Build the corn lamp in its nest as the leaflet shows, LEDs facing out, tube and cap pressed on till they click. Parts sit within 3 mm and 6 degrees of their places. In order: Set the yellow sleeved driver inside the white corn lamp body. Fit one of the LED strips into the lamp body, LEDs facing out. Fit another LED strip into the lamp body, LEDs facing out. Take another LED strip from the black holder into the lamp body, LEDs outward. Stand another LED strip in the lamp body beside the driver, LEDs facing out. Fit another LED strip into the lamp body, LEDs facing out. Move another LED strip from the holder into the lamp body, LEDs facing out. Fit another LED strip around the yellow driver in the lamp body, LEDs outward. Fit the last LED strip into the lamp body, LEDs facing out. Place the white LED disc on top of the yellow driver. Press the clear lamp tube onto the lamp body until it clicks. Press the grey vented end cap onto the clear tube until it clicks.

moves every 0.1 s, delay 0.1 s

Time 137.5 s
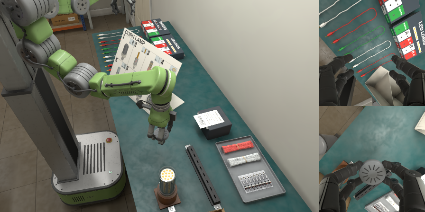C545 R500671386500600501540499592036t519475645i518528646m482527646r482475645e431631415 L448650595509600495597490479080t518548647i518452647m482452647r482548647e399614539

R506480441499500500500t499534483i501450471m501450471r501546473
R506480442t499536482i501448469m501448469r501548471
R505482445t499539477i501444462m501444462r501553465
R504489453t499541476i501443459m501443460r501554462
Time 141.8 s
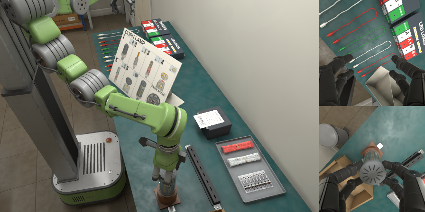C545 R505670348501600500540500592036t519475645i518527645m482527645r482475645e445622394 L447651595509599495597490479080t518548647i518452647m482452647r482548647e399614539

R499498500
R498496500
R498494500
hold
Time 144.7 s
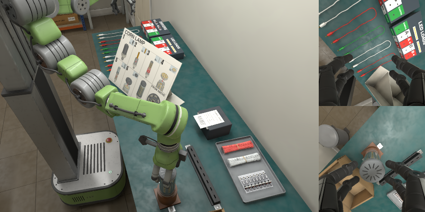C545 R504667348500600500540500592057t519464647i518536646m482536646r482464647e445621394 L448650594509600495597491479080t518548647i518452647m482452647r482548647e399614539

R461476512t500486500i500514500m500514500r500486500
R448487516i500510500
R442494518
R444495517
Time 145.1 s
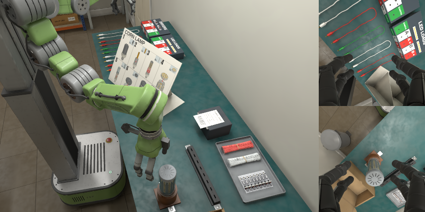C545 R490658352501600499540500592087t519448647i518551647m482550647r482449647e434620400 L448650594509600495597491479080t518548647i518452647m482452647r482548647e399614539

R452496514
R461497511m500501500
R473499508
R483500505
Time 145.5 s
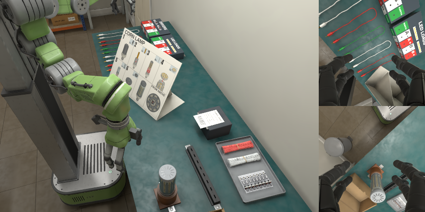C545 R470656358501600499540500592089t519447647i518553647m482552647r482448647e419621410 L448650594509600495597490479080t518548647i518452647m482452647r482548647e399614539

R492500502
hold
hold
hold
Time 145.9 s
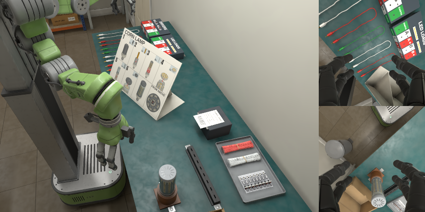C545 R466656359500600500540500592089t519447647i518553647m482553647r482448647e417620412 L448650594509600495597491479080t518548647i518452647m482452647r482548647e399614539

hold
hold
hold
hold
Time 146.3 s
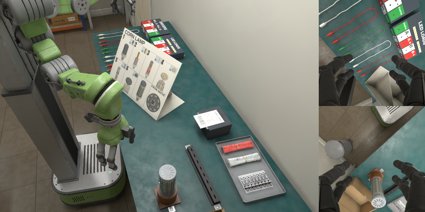C545 R466656359500600500540500592089t519447647i518553647m482553647r482448647e417620412 L448650594509600495597491479080t518548647i518452647m482452647r482548647e399614539

hold
hold
hold
hold
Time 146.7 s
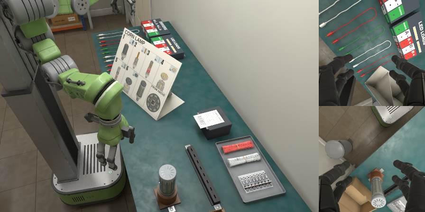C545 R466656359500600500540500592089t519447647i518553647m482553647r482448647e417620412 L448650594509600495597491479080t518548647i518452647m482452647r482548647e399614539

done
